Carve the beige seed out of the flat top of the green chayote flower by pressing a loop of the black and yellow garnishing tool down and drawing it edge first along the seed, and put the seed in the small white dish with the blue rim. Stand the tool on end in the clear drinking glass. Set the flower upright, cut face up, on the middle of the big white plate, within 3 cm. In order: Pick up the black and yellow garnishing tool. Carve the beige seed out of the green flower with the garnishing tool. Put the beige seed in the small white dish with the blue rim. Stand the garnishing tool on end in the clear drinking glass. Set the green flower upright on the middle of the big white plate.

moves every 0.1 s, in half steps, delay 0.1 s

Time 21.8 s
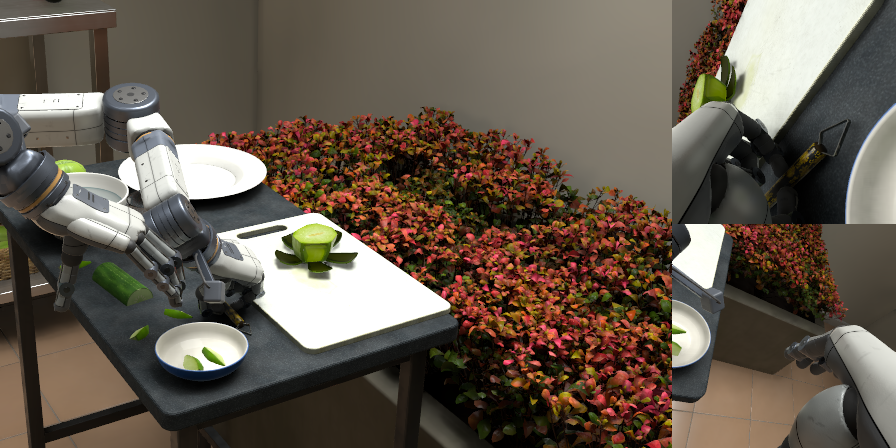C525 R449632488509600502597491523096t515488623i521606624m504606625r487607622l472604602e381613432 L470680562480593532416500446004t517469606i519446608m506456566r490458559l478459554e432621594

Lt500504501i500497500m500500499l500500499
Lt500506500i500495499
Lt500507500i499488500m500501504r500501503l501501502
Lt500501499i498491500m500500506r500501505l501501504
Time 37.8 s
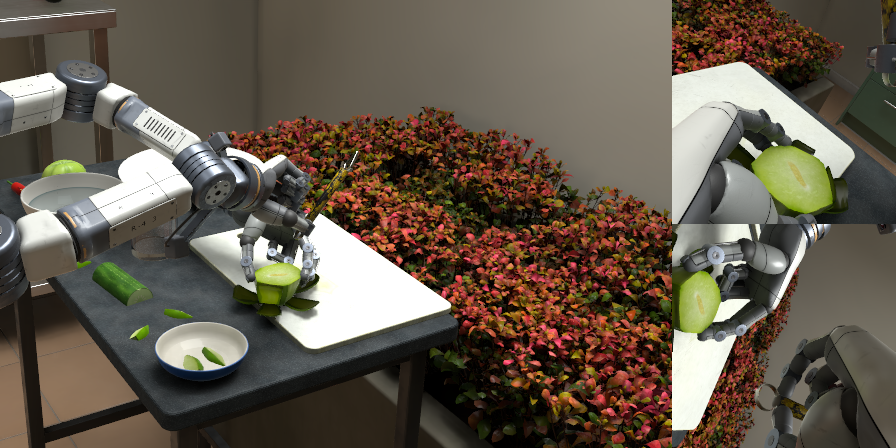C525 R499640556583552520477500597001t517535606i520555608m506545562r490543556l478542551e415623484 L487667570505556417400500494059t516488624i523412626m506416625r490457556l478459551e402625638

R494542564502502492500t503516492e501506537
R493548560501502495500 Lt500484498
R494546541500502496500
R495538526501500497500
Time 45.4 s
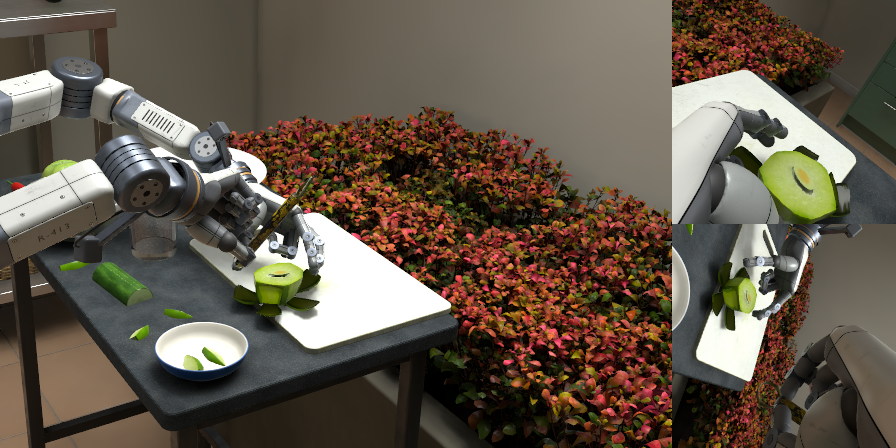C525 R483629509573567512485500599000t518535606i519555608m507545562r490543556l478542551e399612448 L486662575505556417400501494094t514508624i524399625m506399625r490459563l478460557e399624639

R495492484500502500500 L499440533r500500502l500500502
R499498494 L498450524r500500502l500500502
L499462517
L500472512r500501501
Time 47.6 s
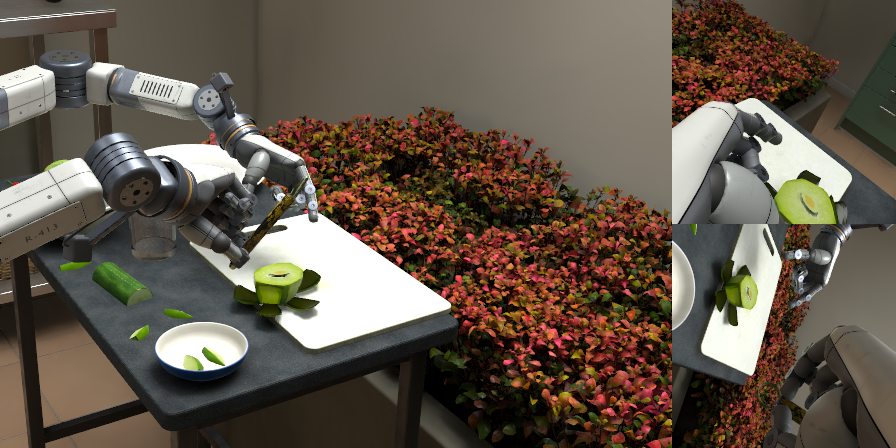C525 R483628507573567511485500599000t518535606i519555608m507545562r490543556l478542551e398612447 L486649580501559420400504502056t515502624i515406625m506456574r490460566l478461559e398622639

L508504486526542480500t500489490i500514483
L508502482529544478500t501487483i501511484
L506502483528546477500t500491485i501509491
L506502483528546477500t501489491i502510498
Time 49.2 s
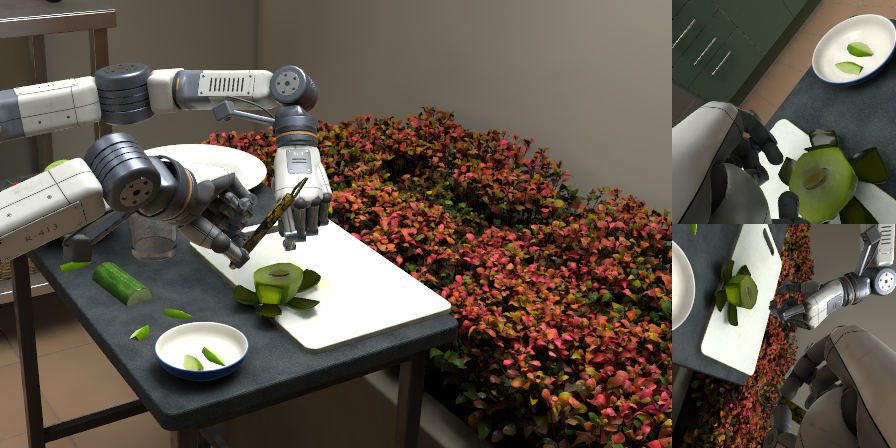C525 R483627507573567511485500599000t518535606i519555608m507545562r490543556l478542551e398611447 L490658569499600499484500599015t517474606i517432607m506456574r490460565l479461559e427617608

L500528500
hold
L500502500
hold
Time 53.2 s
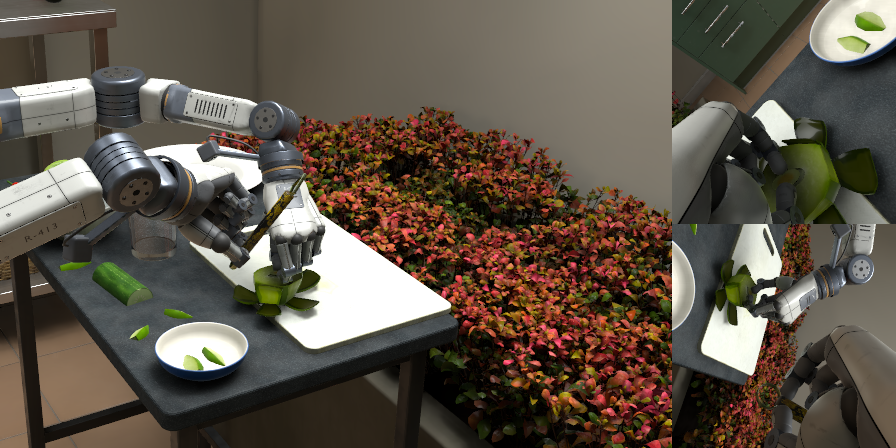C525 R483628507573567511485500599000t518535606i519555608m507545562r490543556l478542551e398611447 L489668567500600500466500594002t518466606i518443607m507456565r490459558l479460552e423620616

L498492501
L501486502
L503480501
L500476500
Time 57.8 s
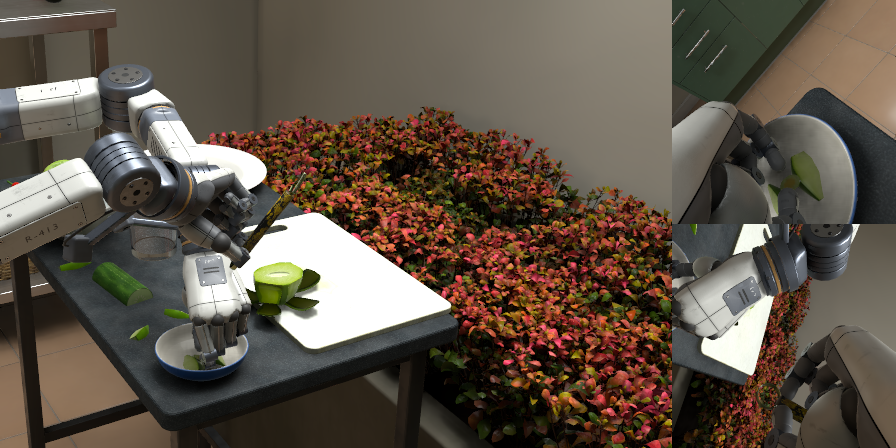C525 R483628507573567511485500599000t517535606i519555608m507545562r490543556l478542551e398612447 L466676524500600500466500594009t517470606i518437607m507456567r490459559l478460553e428617605

Lm500500506l501502503
Lm500501505r500500502l501502503
Lr500500502
Lr500500502
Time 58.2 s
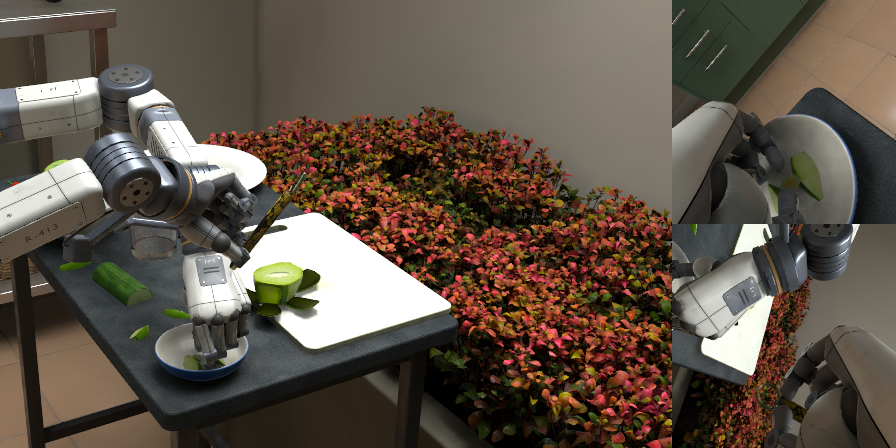C525 R483628507573567511485500599000t517535606i519555608m507545562r490543556l478542551e398612447 L466676524500600500466500594009t517470606i518436607m507457574r490459563l479462558e428617605

Lr500500502l500500502
L500498500r500500502
R500492500e500492500 L500490500r500500502e498488501
R500476500e500476500 L500476500l501499501e498474501
R500462500e500464500 L500462500e498464501
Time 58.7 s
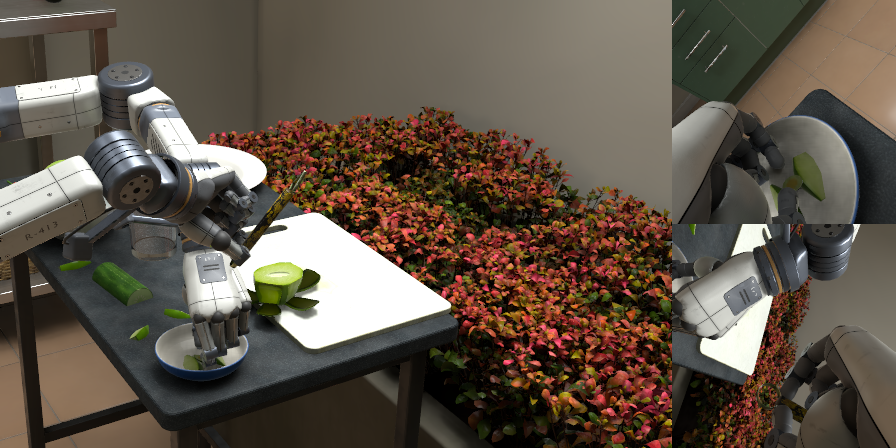C525 R483625507573567511485500599000t517535606i519555608m507545562r490543556l478542551e398609447 L466673524500600500466500594009t517470606i518436607m507457574r490460565l478462559e428614605

R500452500e501458502 L500452500e499458503
R500448500e501454502 L500450500e499454503
R500454500e500454500 L500454500e500454500
R500458500e499456498 L500458500e500456500
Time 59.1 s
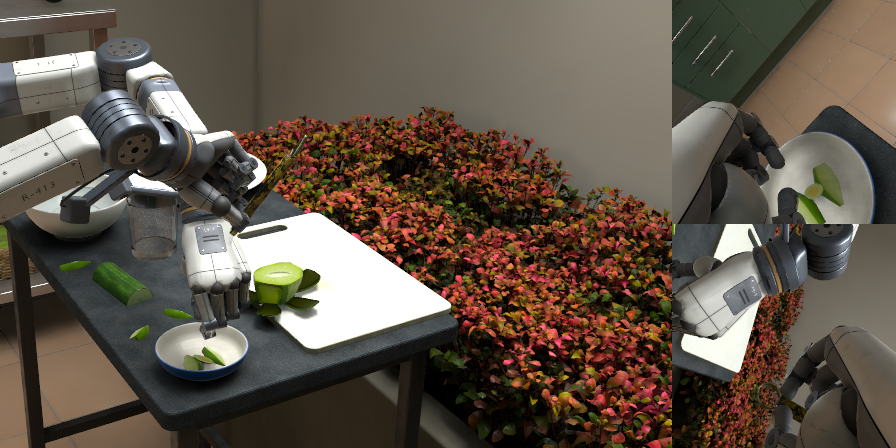C525 R483615507573567511485500599000t517535606i519555608m507545562r490543556l478542551e398602447 L466664524500600500466500594009t517470606i518436607m507457574r490459566l479461560e428607605

R500458500e500458500 L500458500e500456500
R500458500e500458500 L500458500e500458500
R500458500e500458500 L500460500e500460500
R500468500e499462498 L500468500e500462500
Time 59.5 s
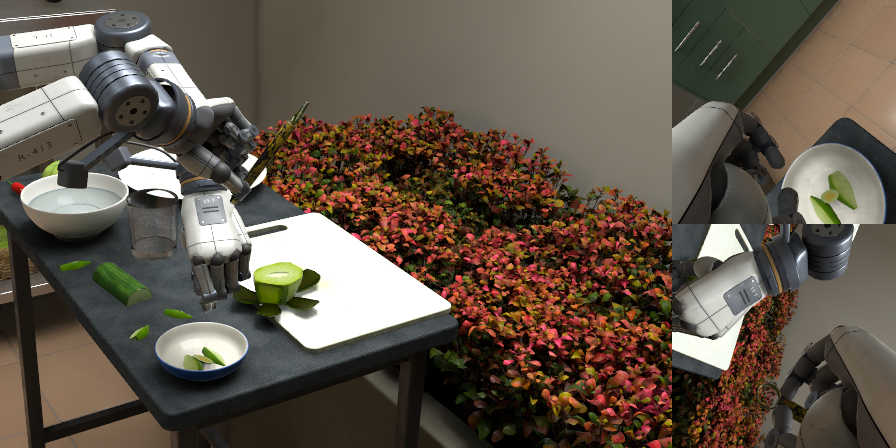C525 R483605507573567511485500599000t517535606i519555608m507545562r490543556l478542551e398590447 L466653524500600500466500594009t517470606i518436607m507457574r490459566l479461560e428595605

R500482500e498474497 L500482500e500472500
L500494500
hold
hold
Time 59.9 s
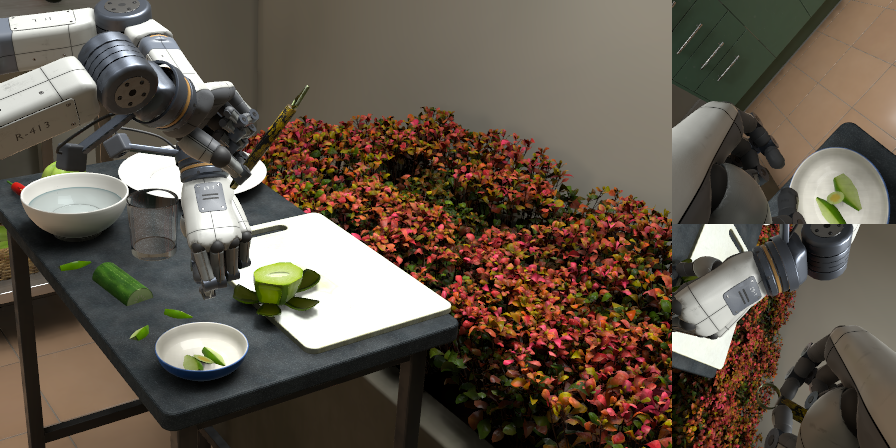C525 R483603507573567511485500599000t517535606i519555608m507545562r490543556l478542551e398587447 L466651524500600500466500594009t517470606i518436607m507457574r490459566l479461560e428591605

hold
hold
R490500522506504510500 L505476516496494500500
R481504546513510522500 L510456536491484501500
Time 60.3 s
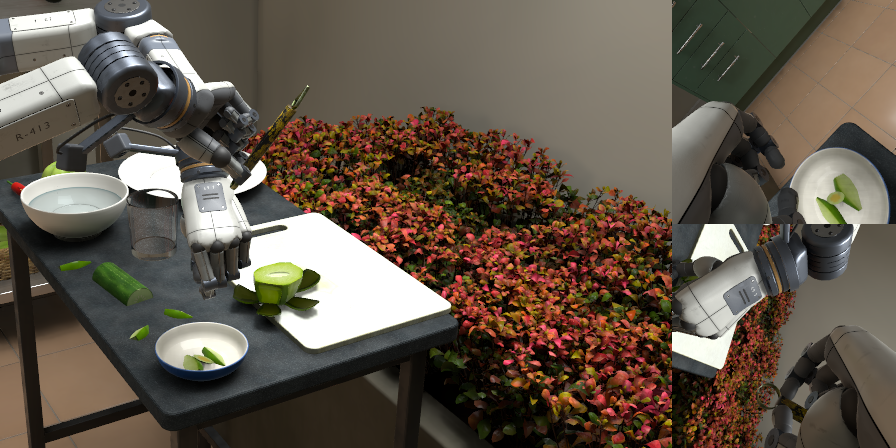C525 R482603509571569512487497599000t517535606i519555608m507545562r490543556l478542551e398586447 L467649525500600499465501594009t517470606i518436607m507457574r490459566l479461560e428591606

R471506568518514534500 L520454569485468502500
R464508584523516542500 L528462598480454505500
R459510596527518549500e519486533 L531466612475448505500e436502589
R458512597530520550500e520486534 L531468612475448505500e433502579
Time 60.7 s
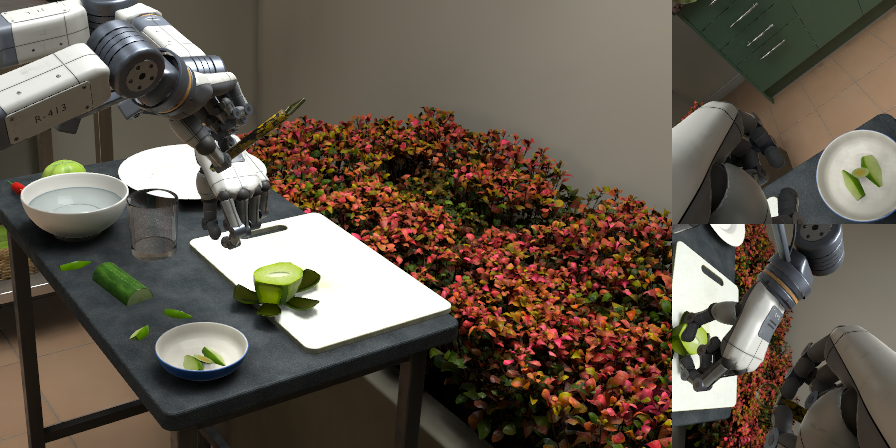C525 R474606527549585518502479598000t517535606i519555608m507545562r490543556l478542551e402584453 L472640544500599484438512577009t517470606i518436607m507457574r490459566l479461560e417590623

R456514598530520550500e519492535 L531468612475448505500e434508569
R456514598529520553500 L531470612475448505500e436512557
R457514600529520553500 L530470613475446505500e436514549
R459516599529522553500 L530468613474446504500e440512540
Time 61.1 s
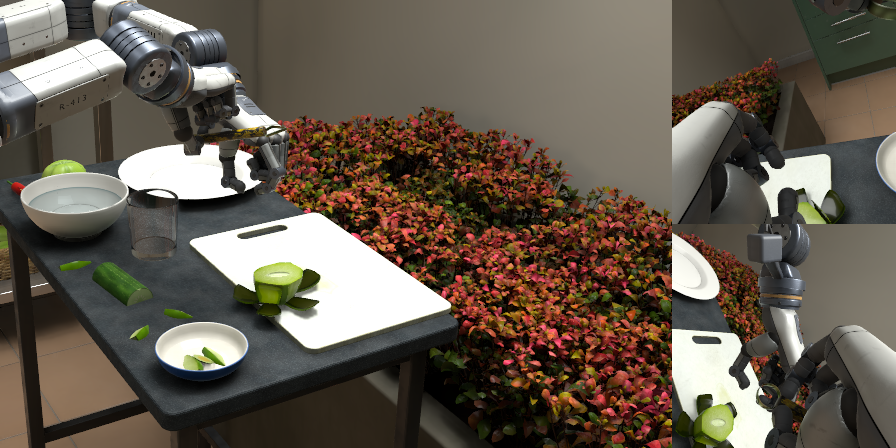C525 R463609549517593533527464589000t517535606i519555608m507545562r490543556l478542551e407583461 L479633568506594466412521543009t517470606i518436607m507457574r490459566l479461560e403592637

R456518598531522552500 L530468613474446504500
R456518598531520552500 L530470610477448504500
R457518595528520551500 L529472604477450504500
R457518595528520551500 L525474597479454503500
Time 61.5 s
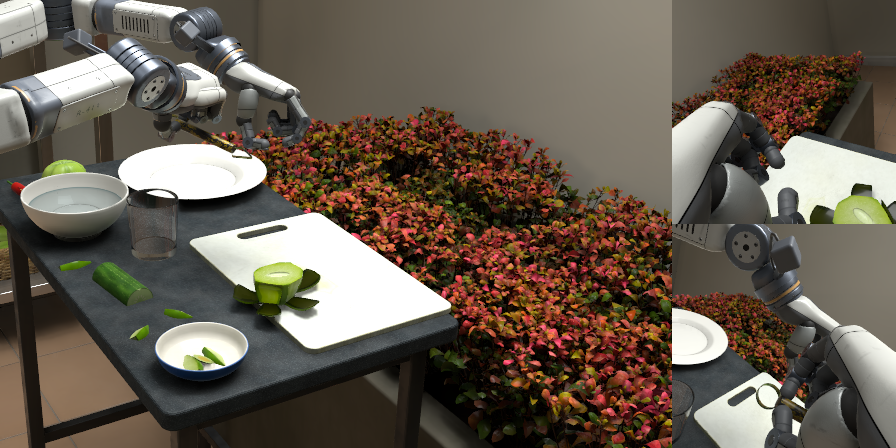C525 R452613572487584552555462574000t517535606i519555608m507545562r490543556l478542551e411585471 L486626592519587454403522501009t517470606i518436607m507457574r490459566l479461560e392595643

R456518598531520552500e513504550 L522476585481460504500
R457520595530522550500e512502556 L519480568486466504500
R457522595528522551500 L514484552489474502500
R455522596528520551500 L510490536491482501500
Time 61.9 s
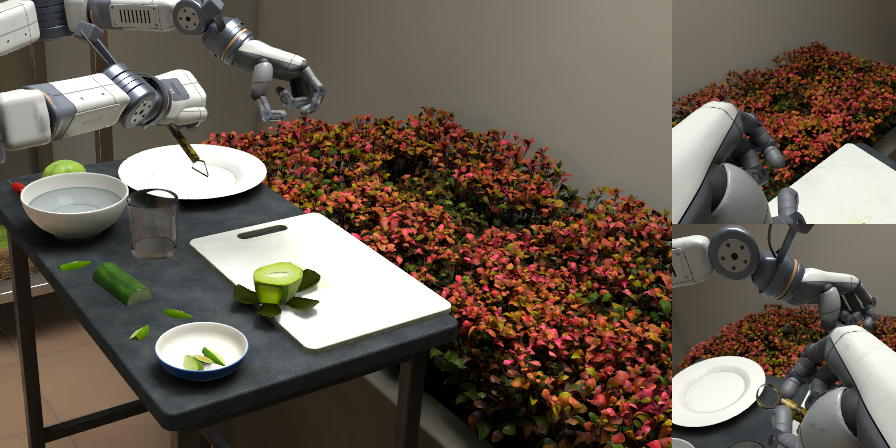C525 R441616594467561572578474557000t517535606i519555608m507545562r490543556l478542551e413586483 L491621608530581450405518473009t517470606i518436607m507457574r490459566l479461560e389596644

R456522594527520549500 L504494519
R459520587526520545500 L500500504500498500500
R463522575523516540500 L500500500
R470524560518512531500
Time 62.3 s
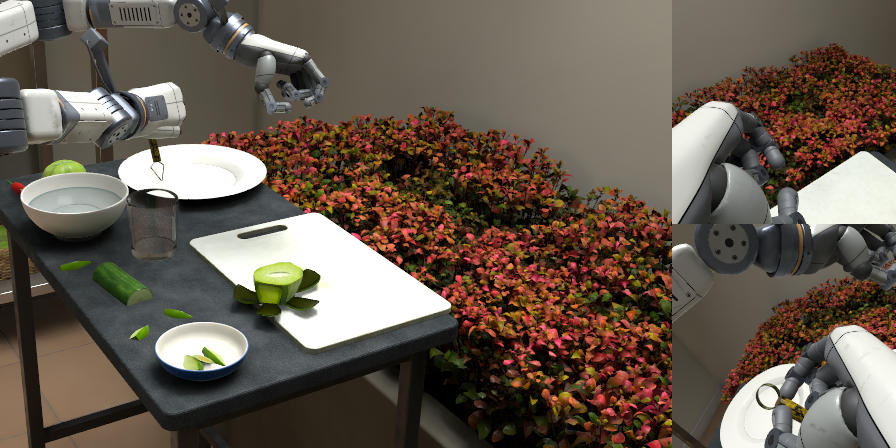C525 R432620612462535585589491544000t517535606i519555608m507545562r490543556l478542551e414588495 L491620610532580450407517469009t517470606i518436607m507457574r490459566l479461560e388596644

R482528536510508517500
R493530516504504507500e499534510
R499520503e501526502
R500506500e501510497
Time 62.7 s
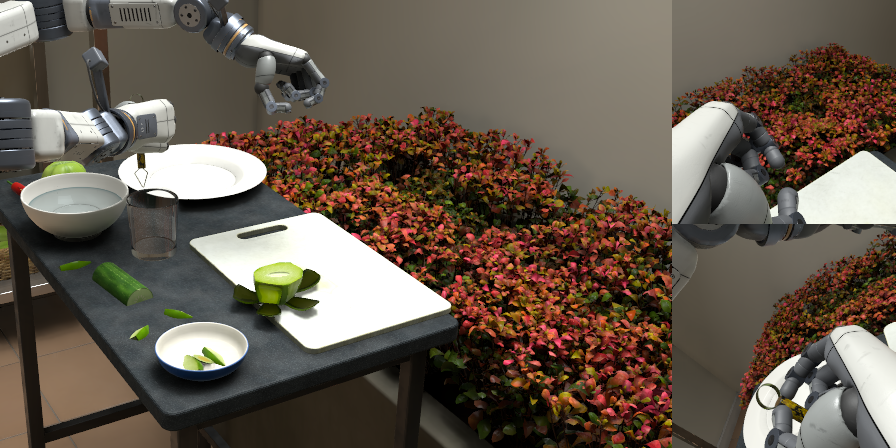C525 R429626619462524589592500539000t517535606i519555608m507545562r490543556l478542551e413597503 L491621610532580450407517469009t517470606i518436607m507457574r490459566l479461560e388596644

hold
hold
hold
hold
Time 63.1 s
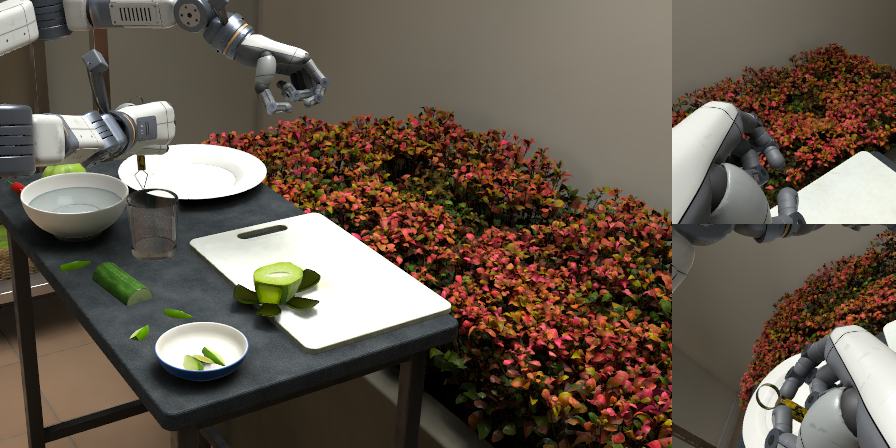C525 R429625619462524589592500539000t517535606i519555608m507545562r490543556l478542551e413597503 L491621610532580450407518469009t517470606i518436607m507457574r490459566l479461560e388596644

R501514497
R501530497
R502544496e499554494
R501556495t502515493i504483486
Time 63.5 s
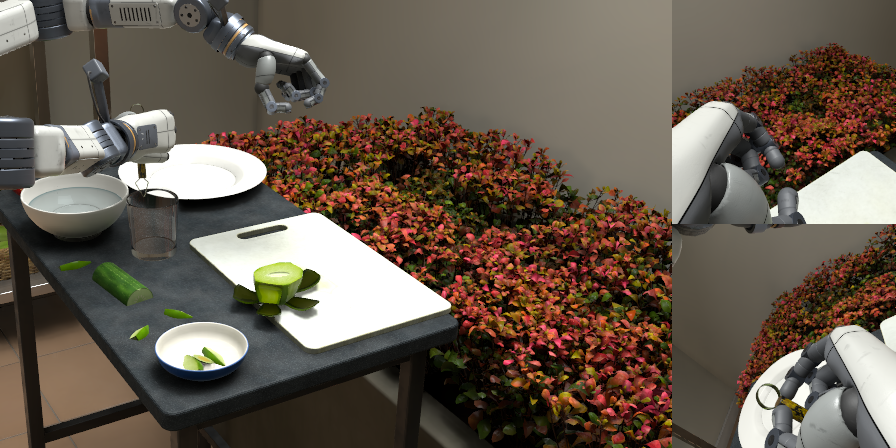C525 R429630619462524589592499539000t517535606i519555608m507545562r490543556l478542551e413600503 L491621610532580450407518469009t517470606i518436607m507457574r490459566l479461560e388596644

R500558493
R500552496
R501544497
R502536496
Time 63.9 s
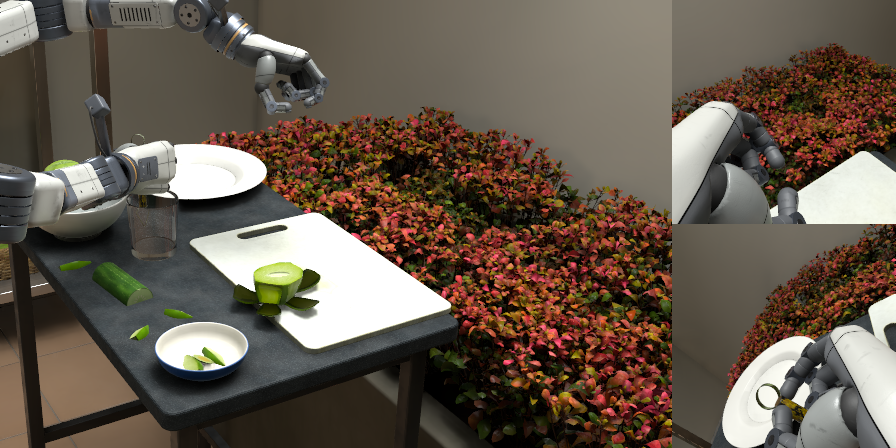C525 R430643618462524589592500539000t517535606i519555608m507545562r490543556l478542551e411617501 L491620610532580450407518469009t517470606i518436607m507457574r490459566l479461560e388596644

R501524497
R499514498
R500508500
hold
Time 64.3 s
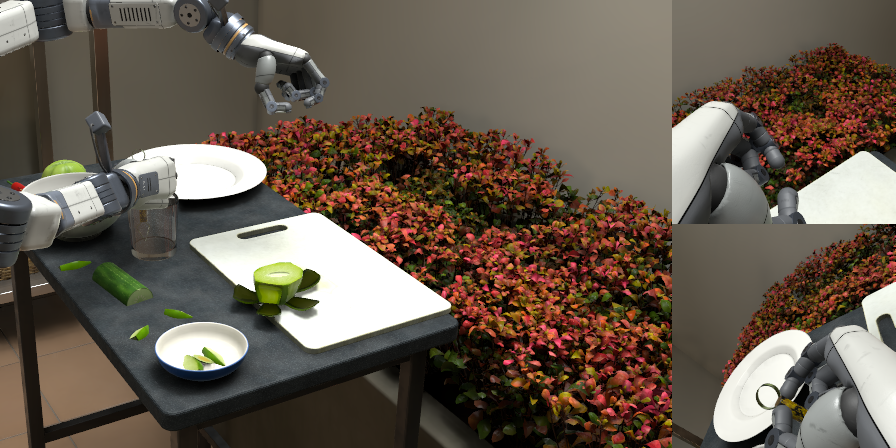C525 R430647617463525589592500539000t517535606i519555608m507545562r490543556l478542551e410621501 L491620610532580450407518469009t517470606i518436607m507457574r490459566l479461560e388596644

R500500500500498500500
hold
hold
Rt501511495i503486490
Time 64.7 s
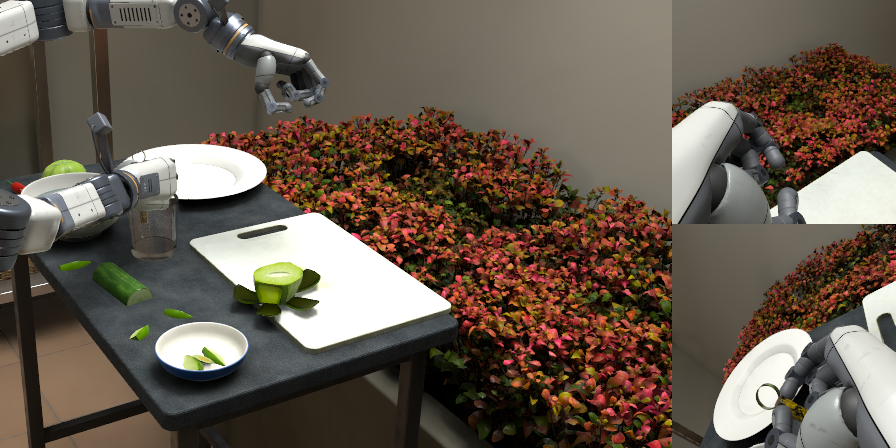C525 R430647617462524589592500539000t517535606i519555608m507545562r490543556l478542551e410622501 L491620610532580450407518469009t517470606i518436607m507457574r490459566l479461560e388596644

Rt500504499i501495497
Rt500499500i500501500
Rt500496501i499503500
Rt500495501i499505500
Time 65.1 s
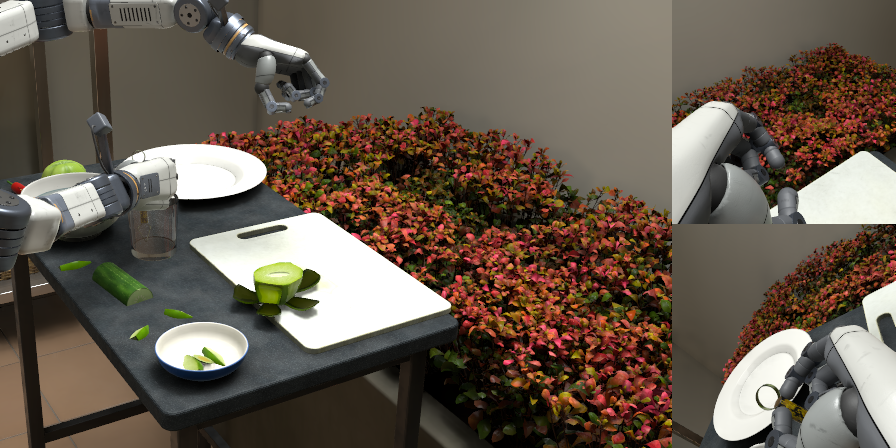C525 R430647617462525589592500539003t517533607i519557609m507545562r490543556l478542551e410622501 L491620610532580450407518469009t517470606i518436607m507457574r490459566l479461560e388596644

Rt499488499i498514499m500499505r500498503l501498502
Rt500491499i499512499m500498507r500499503l501498505
Rt500496499i499508499m500499508r500498506l500499504
Rm500499507r500499503l500499503
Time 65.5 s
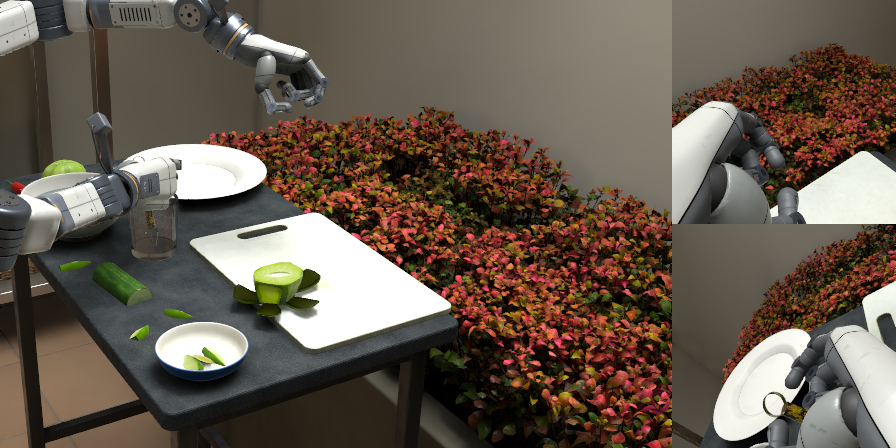C525 R430647617462525589592500539019t517523606i517570607m507544569r490542560l479540555e410622501 L491620610532580450407518469009t517470606i518436607m507457574r490459566l479461560e388596644

Rm500500505r500500502
Rt500501500i500499500r500498503l500500502
Rl500500502
Rr500499503
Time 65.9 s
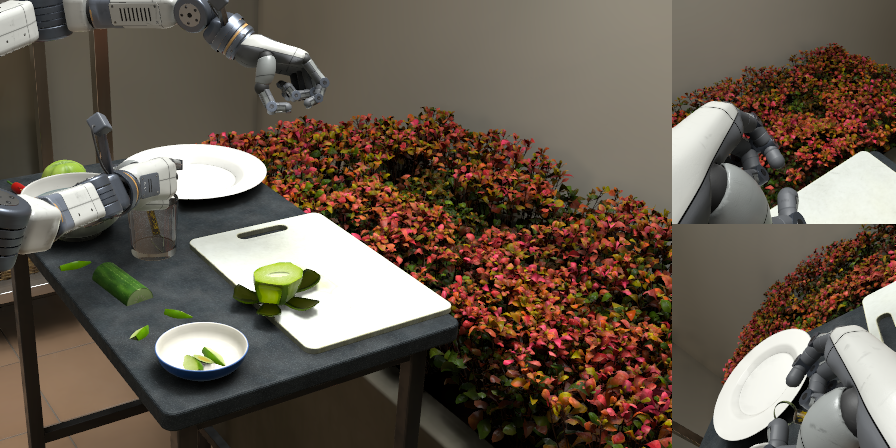C525 R430647617462525589592500539017t517524606i517569607m507543574r490540563l478539557e410622501 L491620610532580450407518469009t517470606i518436607m507457574r490459566l479461560e388596644

Rm500500501r500500502l501500502
hold
Rl501500502
hold
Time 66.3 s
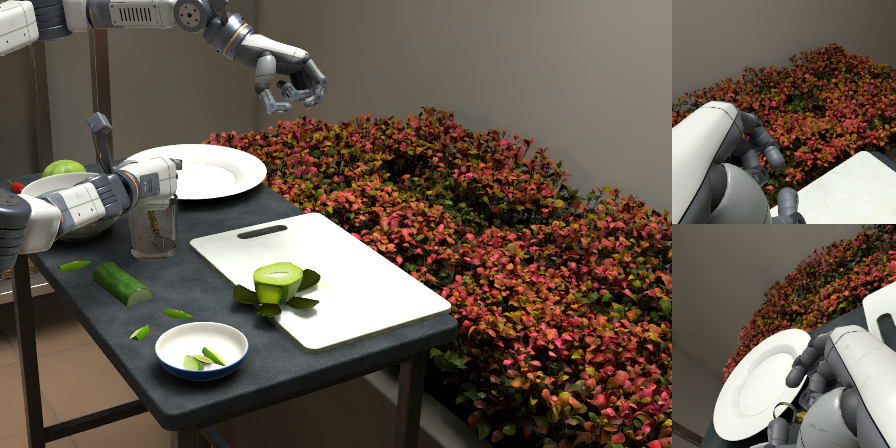C525 R430647617462525589592500539016t517525606i517569607m506543574r490540565l479539559e410622501 L491620610532580450407518469009t517470606i518436607m507457574r490459566l479461560e388596644

hold
Rl500500501 Li500499501
Lt500503504i500496505m499500504
Lt500513514i500483516m499496521
Lt501525518i502468517m498475543
Lt499535513i505465510m500451545
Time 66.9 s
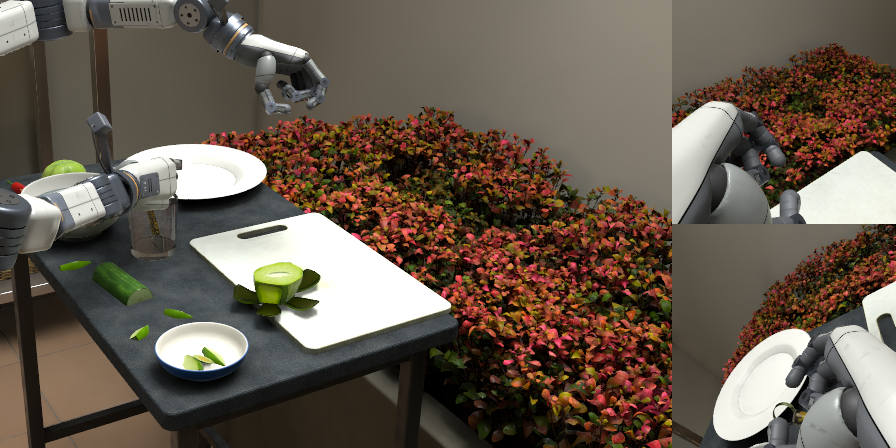C525 R430647617462525589592500539016t517525606i517569607m506543574r490540566l479539560e410622501 L491620610532580450407518469022t518478616i517426619m506456587r490459566l479461560e388596644

Lt498530504i505478502m500442529
Li504492499m502463509
Lt498507498i502496499m501479500
Rl500499499
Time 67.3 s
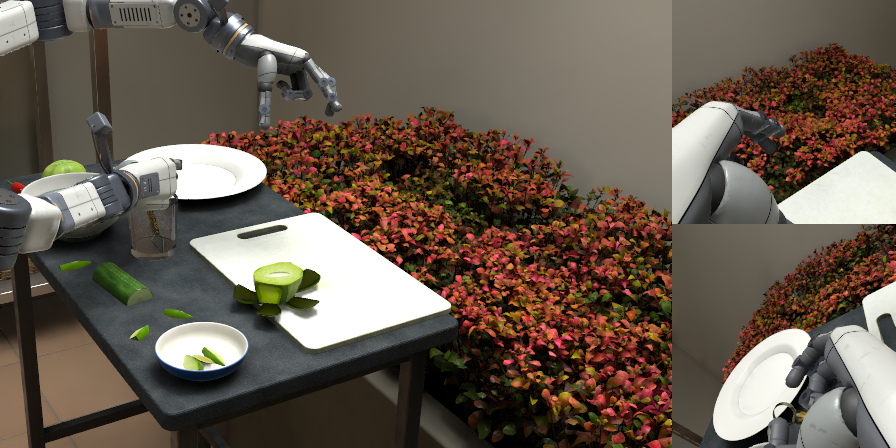C525 R430647617462525589592500539016t517525606i517569607m506543574r490540566l479539560e410622501 L491620610532580450407518469096t516511623i523397625m506400625r490459566l479461560e388596644

Lm500495500
hold
Rr500501501
hold
R500492500l501501500 Lt500496501i500504501m500504500
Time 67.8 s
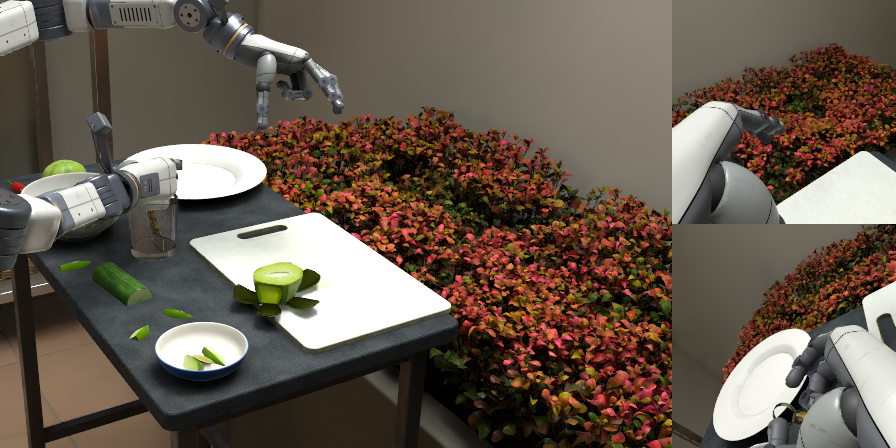C525 R430647617462525589592500539016t517525606i517569607m506543574r490540566l479538559e410622501 L491620610532580450407518469096t515512623i523394624m506393625r490459566l479461560e388596644

R500470500
R502442499l500501500
R503416494
R508402482500502500500
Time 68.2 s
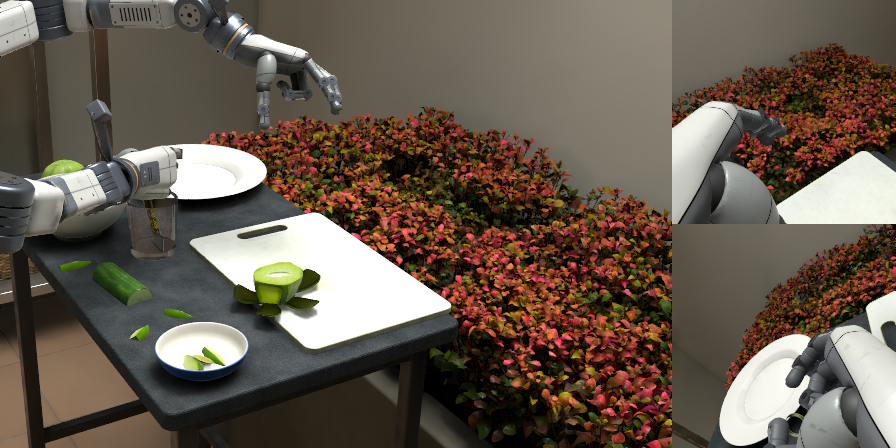C525 R430638617462524589592500540016t517525606i517569607m506543574r490541567l479539559e413608500 L491620610532580450407518469096t515509624i523398625m506397625r490459566l479461560e388596644

R512398465
R514408445497504499500
R516440416494508494500
R516472393493512492500 L498504492501496502500
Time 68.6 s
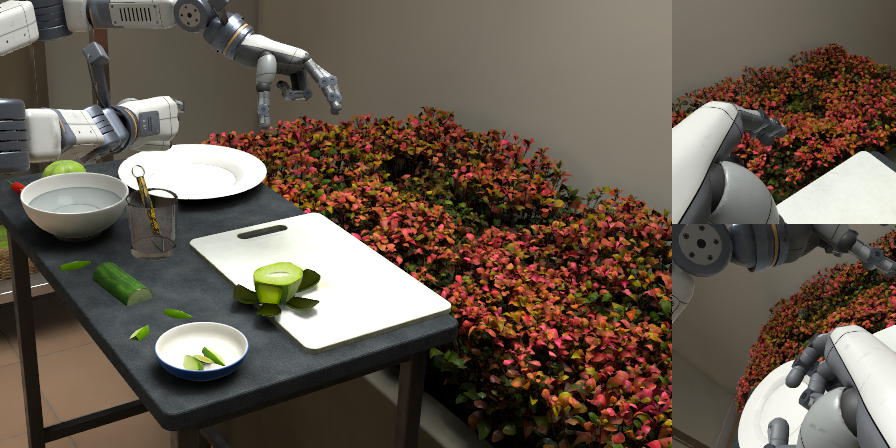C525 R433617607465527590593499537016t517525606i517569607m506543574r490541567l479539559e414585489 L491620610532580450407518469096t515508624i523398625m506397625r490459566l479461560e388596644

R518490380493512492500e477440409 L488514472498488504500
R513498385493512492500e471452415 L479524452497478506500
R513498392492512491500e469470416 L470534437495470508500
R513500397491510493500e466482418 L466538423493464509500
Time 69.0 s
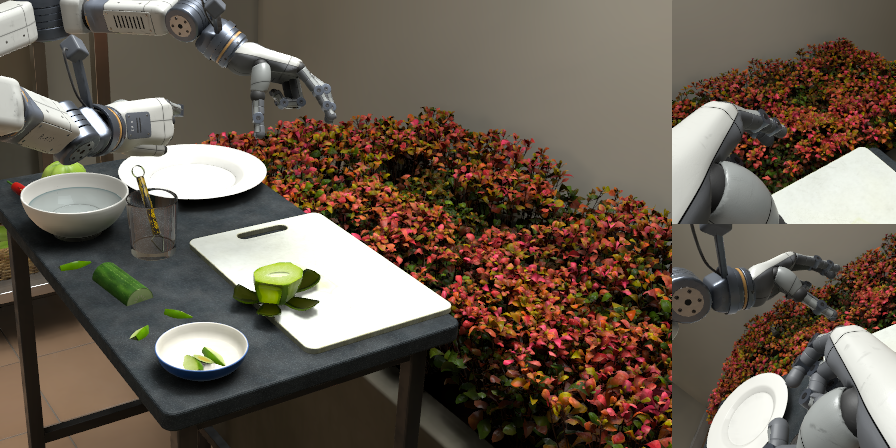C525 R436615582476533591596495527016t517525606i517569607m506543574r490541567l479539559e407574470 L488624603534581452410513458096t515508624i523398625m506397625r490459566l479461560e388596644

R514502394491510493500 L461544411492458510500
R514502387492512491500 L459550403490454511500
R514500387492512491500 L469560412491460508500e579486458
R513500385490512492500 L481576428492470507500e581494448
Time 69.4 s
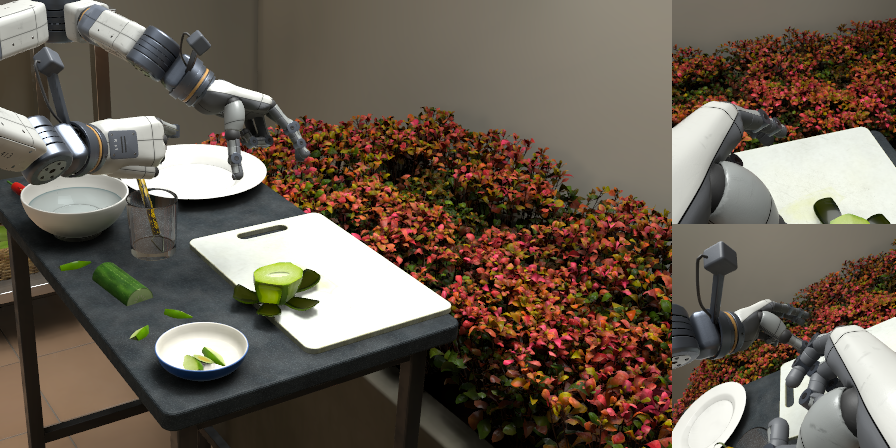C525 R440615561485539591598491520016t517525606i517569607m506543574r490541567l479539559e400572456 L481634586541582459424505435096t515508624i523398625m506397625r490459566l479461560e397595640

R514500390490512492500 L495580452496482505500e563506453
R513500392492512491500 L507576473e542516466
R512502407493510492500 L512560486498498501500
R511500424494506494500 L509542492
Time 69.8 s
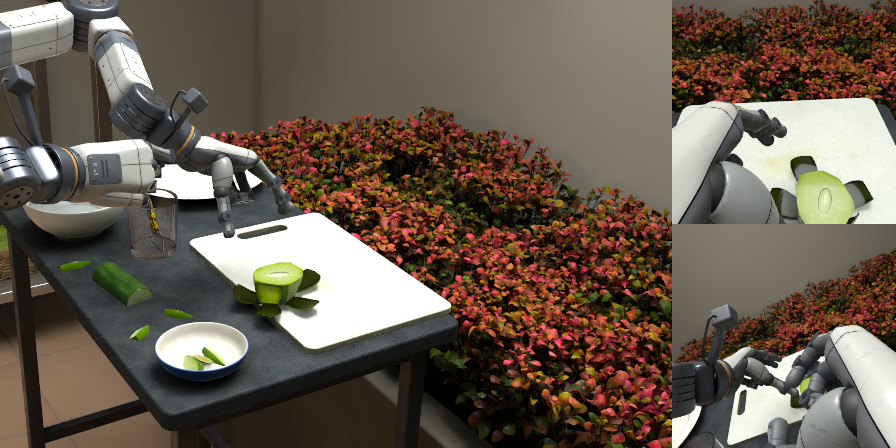C525 R444615533499546589598485510016t517525606i517569607m506543574r490541567l479539559e382576436 L479652574544582463435501424096t515508624i523398625m506397625r490459566l479461560e412597630

R509500441495506496500 L505524497
R506500459496504498500 L502508499
R502500480497502499500
R502502492
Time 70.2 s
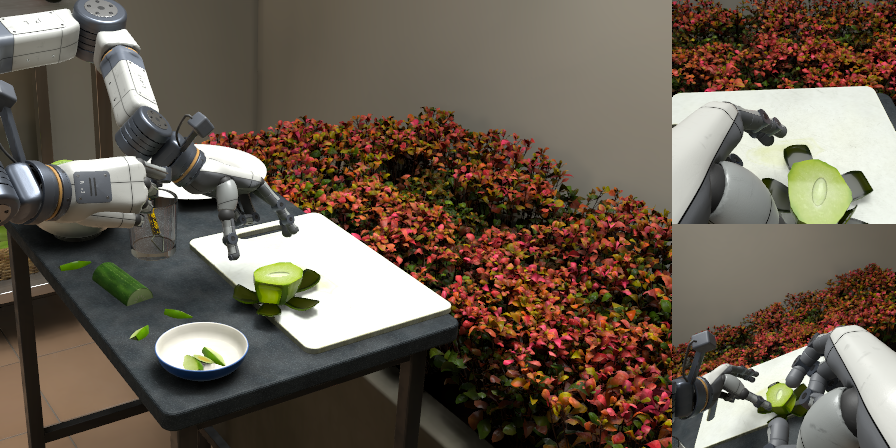C525 R445615522503549587598482506016t517525606i517569607m506543574r490541567l479539559e375581431 L480656573544582463435500424096t515508624i523398625m506397625r490459566l479461560e413598629

hold
hold
L504510495
L509522492
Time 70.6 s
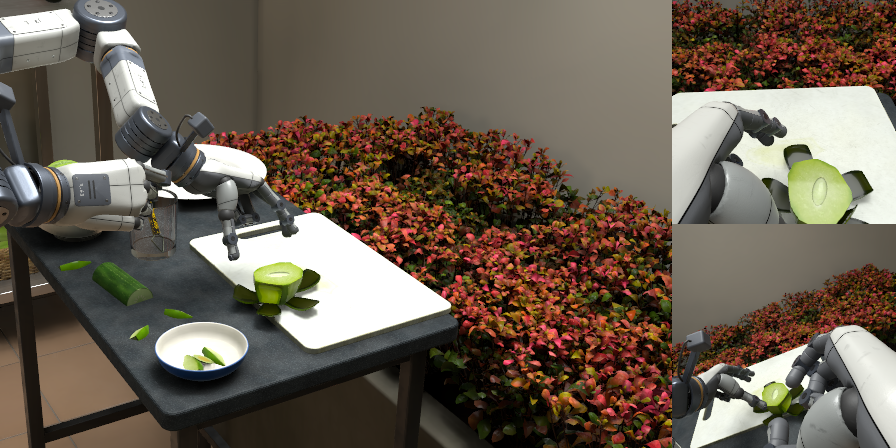C525 R446616521503549587598482506016t517525606i517569607m506543574r490541567l479539559e375581431 L481657573544582463435500424096t515508624i523398625m506397625r490459566l479461560e413598628

L515534486
L518540483
L516538484
L512530488
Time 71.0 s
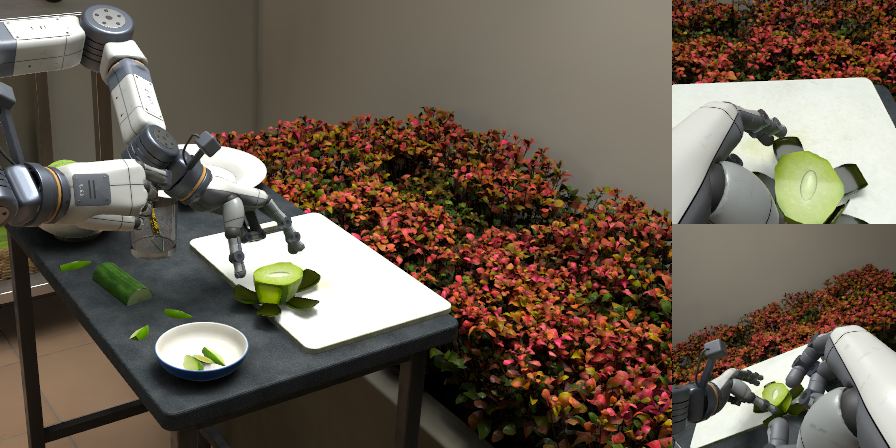C525 R446616521503549587598482506016t517525606i517569607m506543574r490541567l479539559e375581431 L484664570544582463435500424096t515508624i523398625m506397625r490459566l479461560e418602623

L509522492e511504487
L508516493
L504508495
hold
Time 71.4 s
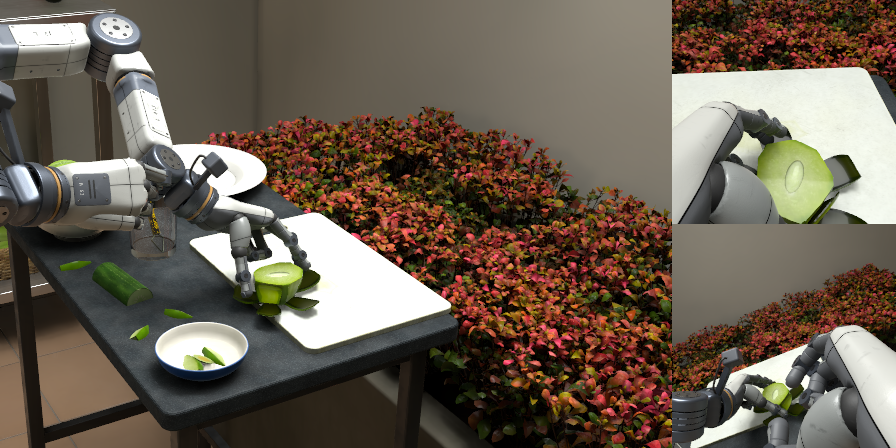C525 R446616521503549587598483506016t517525606i517569607m506543574r490541567l479539559e375581431 L486669568544582463435500424096t515508624i523398625m506397625r490459566l479461560e420603621

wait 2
Lt500493500i500506500m500506500
hold
Lt500494500i500505500m500506500
Lt500494500i501505500m500506500
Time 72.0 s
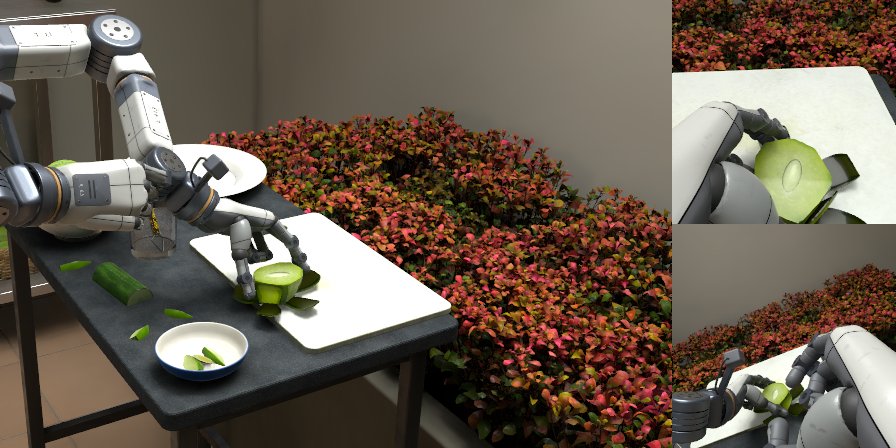C525 R446616521503549587598482506016t517525606i517569607m506543574r490541567l479539559e375581431 L486669568544582463435500424084t515502624i523404625m506402625r490459566l479461560e420603621

Lt500493500i501506500m500506500
Lt500493500m500506500
Lt500499500i500501500m500505500
Lt500497500i500502500m500501500
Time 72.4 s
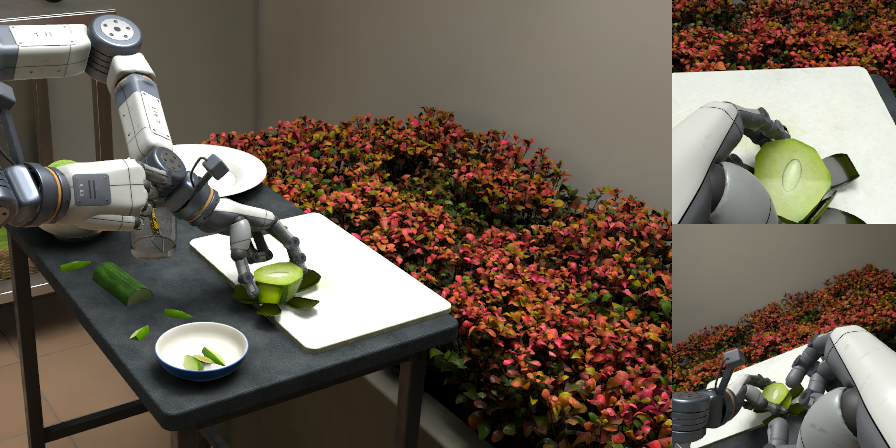C525 R446616521503549587598482506016t517525606i517569607m506543574r490541567l479539559e375581431 L486669568544582463435500424075t515498624i524408625m506409625r490459566l479461560e420603621

Lt500491501i499505501m500503501r500500499l500500499
Lt500483500i499508500m500505500r500500497l500500497
Lt501480500i499509501m500508500
Lr500500497
Li500510500m500508499r500500497l501499497
Lt501483499
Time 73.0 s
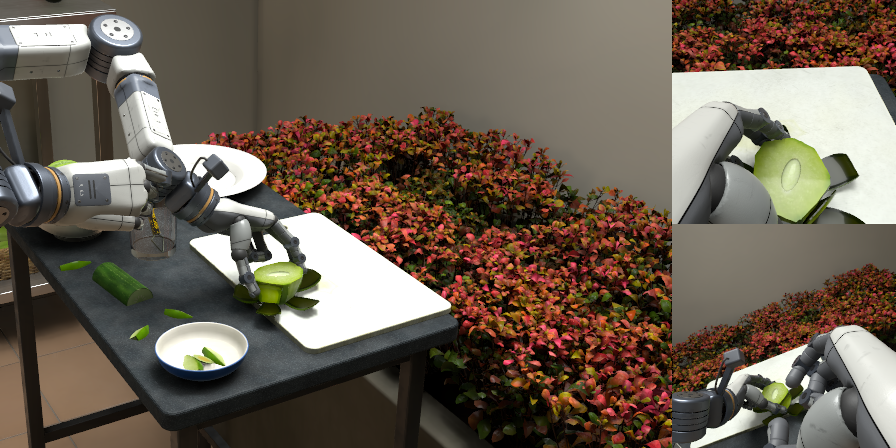C525 R446616521503549587598482506016t517525606i517569607m506543574r490541567l479539559e375581431 L486669568544582463435500424072t515496624i524409625m506409625r490459561l479460556e420603621

Lr500500497
Lr500499497l500500498
hold
L500486500t501482500i499509501r500499497l500500498
L500462500
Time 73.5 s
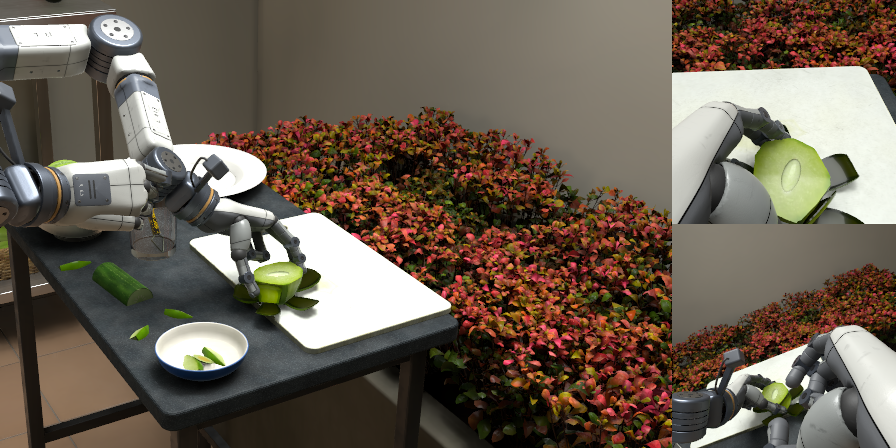C525 R446616521503549587598483506016t517525606i517569607m506543574r490541567l479539559e375581431 L486668568544582463435500424072t515496624i524409625m506409625r490459558l479460553e420603621

L500436507
Re499500498 L497414518r500499499l500499499e476462530
L489418544e458464546
L479448578e432484566
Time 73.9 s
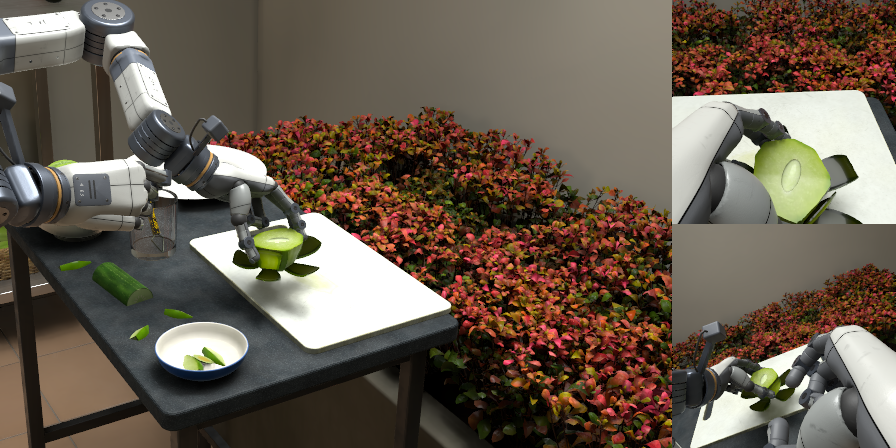C525 R446616521503549587598482506016t517525606i517569607m506543574r490541567l479539559e375581431 L485652573544582463435500424072t515496624i524409625m506409625r490458556l478459552e414596628

L472478605e412500571
L468494614
L468500612
L469500613
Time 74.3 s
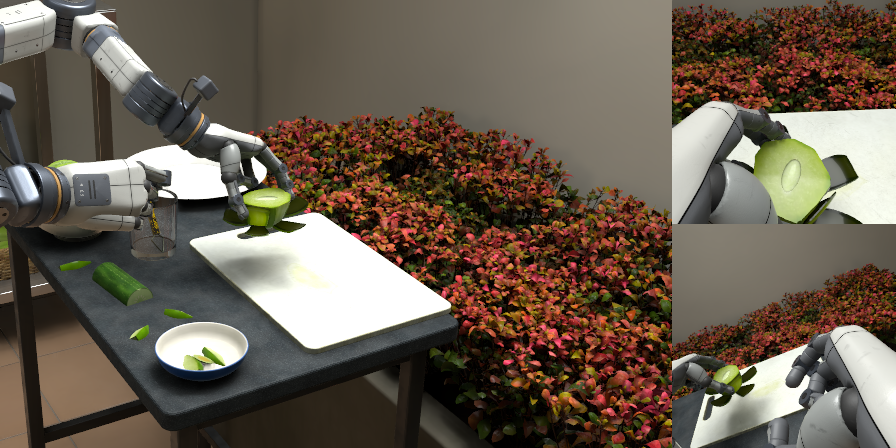C525 R446616521503549587598482506016t517525606i517569607m506543574r490541567l479539559e375581431 L478649597544582462435500424072t515496624i524409625m506409625r490458556l478459551e393598642

L469502613501500502500
L468502614
L465502614
L460502612e411518506
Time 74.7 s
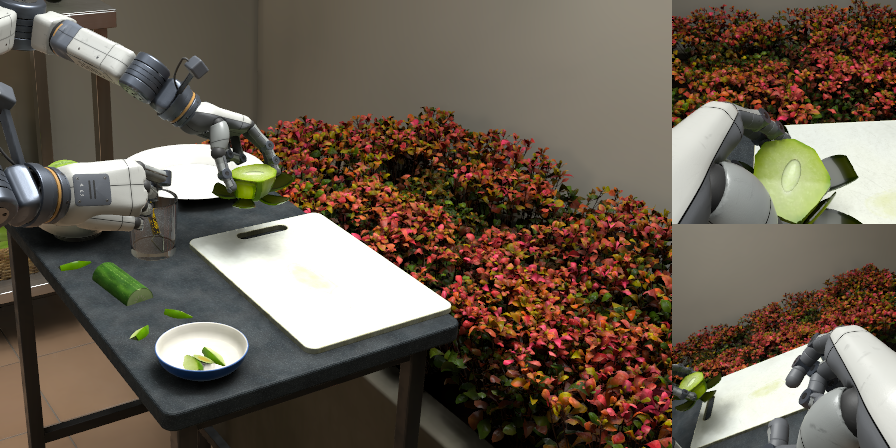C525 R446616521503549587598482506016t517525606i517569607m506543574r490541567l479539559e375581431 L471649621544582462435500424072t515496624i524409625m506409625r490458556l478459551e372601648

L453502609
L448502605
L445502600501500502500
L443502604
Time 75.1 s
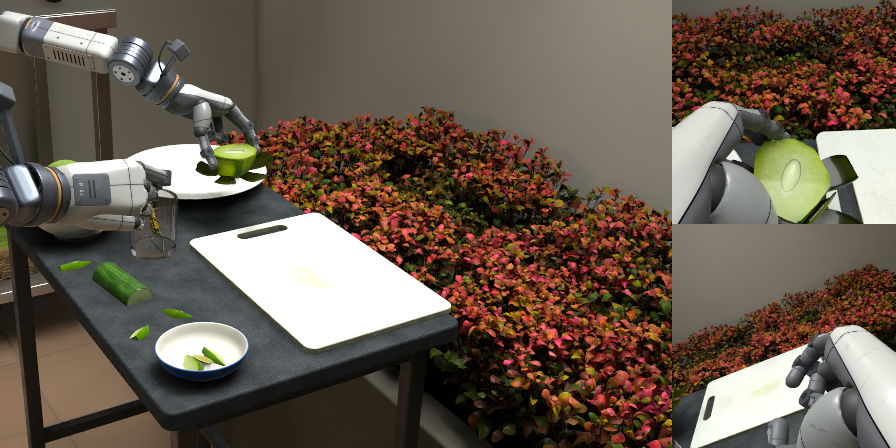C525 R446616521503549587598482506016t517525606i517569607m506543574r490541567l479539559e375581431 L460650645544582462435500424072t515496624i524409625m506409625r490458556l478459551e355602647

L443500601e453496491
L442500602e462510490
L444504598e474520492
L445512595
